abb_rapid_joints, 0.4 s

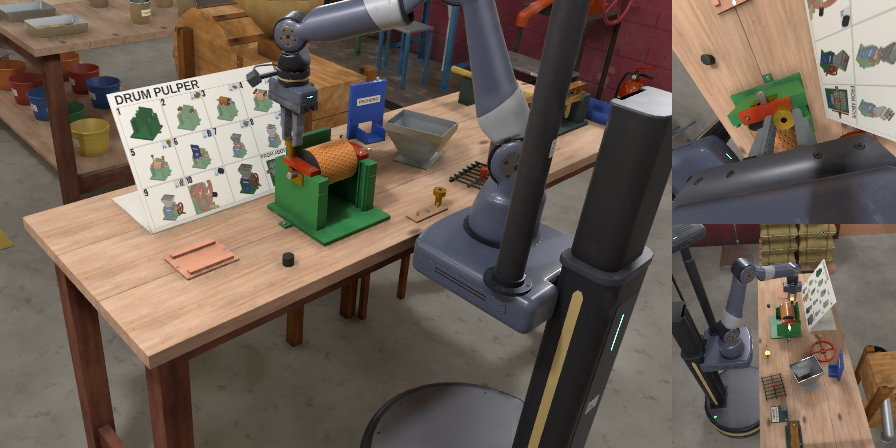R joints -33 31 78 0 71 -54, 452 255 190, -1 0 -100, 100 -4 -1, 27. Torso joints 531. Base. Camera -574 1117 775, 61 -60 -51, -67 -74 6
MoveAbsJ [-33.0,31.3,78.3,0.1,71.0,-54.5], vmax, fine, tool0;
g_MoveTo 27.1;
Set_torso [531.0];
Set_base [0.0,0.0,0.0];

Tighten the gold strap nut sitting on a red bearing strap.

MoveAbsJ [-33.2,31.5,78.1,-0.5,71.1,-3.3], vmax, fine, tool0;
g_MoveTo 0.0;
Set_base [0.0,0.1,0.0];
